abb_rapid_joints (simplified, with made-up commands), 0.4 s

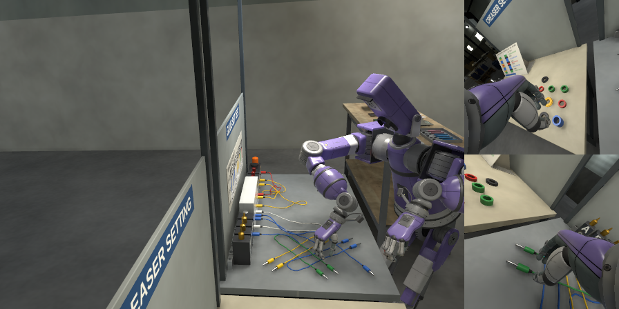R joints 115 11 -116 104 44 -72 114, 489 53 55, 1 5 -100, 100 -6 0, 25, tips 15 27 125, 23 67 125, 7 67 125, -10 40 66. L joints 137 86 -107 124 66 -69 53, 461 349 223, 0 0 -100, -99 -17 0, 25, tips 15 -27 124, 24 -67 125, 6 -67 125, -10 -40 66. Torso joints 441. Base. Camera 1277 1033 899, -36 -88 -32, -92 40 -5
T_ROB_R: MoveAbsJ [115.2,10.9,-116.3,103.9,44.3,-72.2,113.9], v10, fine, tool0;
T_ROB_R: g_MoveTo 25.3;
T_ROB_R: Set_thumb [14.6,26.5,124.7];
T_ROB_R: Set_index [23.4,67.0,125.5];
T_ROB_R: Set_middle [6.6,66.7,124.8];
T_ROB_R: Set_ring [-10.2,40.2,66.1];
T_ROB_L: MoveAbsJ [137.2,86.0,-106.7,124.4,65.7,-69.4,52.5], v10, fine, tool0;
T_ROB_L: g_MoveTo 25.3;
T_ROB_L: Set_thumb [15.0,-26.9,124.0];
T_ROB_L: Set_index [23.9,-67.4,125.0];
T_ROB_L: Set_middle [5.9,-67.0,124.8];
T_ROB_L: Set_ring [-9.9,-39.9,65.8];
Set_torso [441.2];
Set_base [0.0,0.0,0.0];

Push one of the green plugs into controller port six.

T_ROB_R: MoveAbsJ [113.3,9.1,-116.4,101.4,43.5,-72.1,114.3], v30, fine, tool0;
T_ROB_R: g_MoveTo 25.0;
T_ROB_R: Set_thumb [14.6,26.6,124.7];
T_ROB_R: Set_index [23.4,66.8,125.6];
T_ROB_R: Set_middle [6.6,66.6,125.0];
T_ROB_R: Set_ring [-10.1,40.2,65.6];
T_ROB_L: MoveAbsJ [137.1,86.0,-106.7,124.4,65.7,-69.3,52.4], v10, fine, tool0;
T_ROB_L: g_MoveTo 25.4;
T_ROB_L: Set_thumb [14.3,-26.8,124.2];
T_ROB_L: Set_middle [6.0,-66.5,124.9];
T_ROB_L: Set_ring [-10.4,-40.0,65.1];
Set_base [0.1,0.0,0.0];
